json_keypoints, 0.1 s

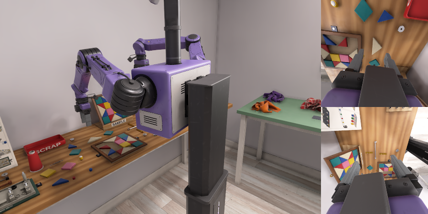R 510 -301 333, 0 0 -100, -100 -1 0, 94. L 611 104 133, -1 1 -100, 98 -21 -1, 62. Base. Camera -400 662 577, 59 -74 -33, -79 -61 -5
{"right": {"points": [510.5, -300.9, 452.5, 567.3, -300.7, 332.5, 453.6, -301.7, 332.5]}, "left": {"points": [612.7, 103.1, 252.5, 651.3, 95.3, 132.0, 571.2, 112.6, 133.1]}, "base": [0.0, 0.0, 0.000]}

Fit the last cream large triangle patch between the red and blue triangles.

{"right": {"points": [510.4, -300.4, 452.7, 567.2, -300.2, 332.7, 453.5, -301.2, 332.7]}, "left": {"points": [622.5, 80.2, 204.4, 663.7, 76.1, 84.5, 582.1, 84.7, 84.2]}, "base": [0.1, 0.0, 0.000]}
